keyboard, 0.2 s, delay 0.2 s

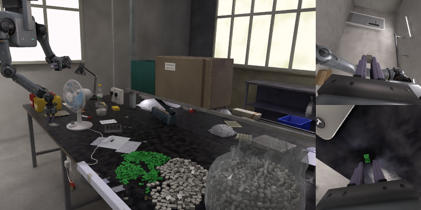R -916 685 2064, 0 100 0, 100 0 5, 27. L -900 214 2138, -14 0 -99, 0 -100 0, 16. Base. Camera 697, 1 24 97, 100 -3 0

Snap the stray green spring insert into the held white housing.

R> r1 x27 L> x16
